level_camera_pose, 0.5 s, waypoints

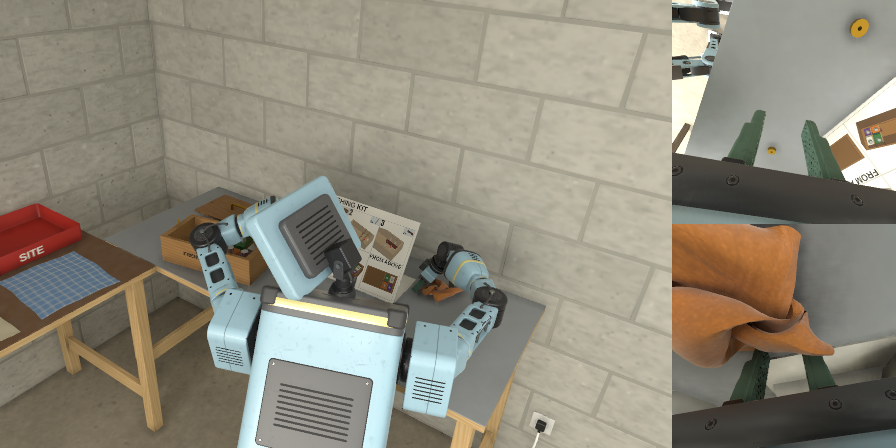R 364 1121 1617, -39 88 27, -55 2 -83, 34. L -7 949 1458, 24 97 -5, 23 0 97, 41. Base. Camera 1137, 3 48 88, 100 -6 0
R591780654461588527445502417034 L498737614524597495523500597041 B500500500

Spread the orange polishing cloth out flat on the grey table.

R591781654461588526445501417028 L498737615
